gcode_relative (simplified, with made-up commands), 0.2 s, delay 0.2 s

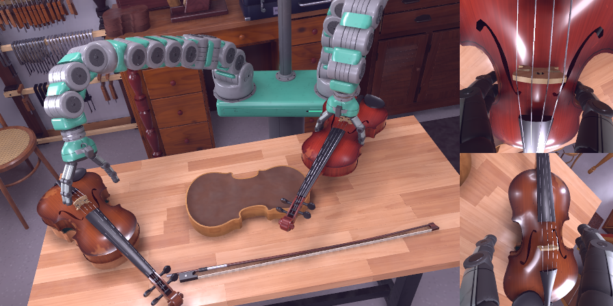R 817 -496 161, 40 16 -90, 79 -57 24, 126, tips 0 -75 145, 12 74 147, -12 73 147. L 523 193 113, -1 0 -100, 40 92 0, 116, tips 0 67 146, 12 -66 147, -12 -67 147. Camera 1527 83 969, -72 -17 -67, -14 98 -11

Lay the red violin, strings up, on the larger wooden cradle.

T2 G91 G1 X11.9 Y-16.2 Z0.4 A0.1 B0.1 C8.6 S101.2
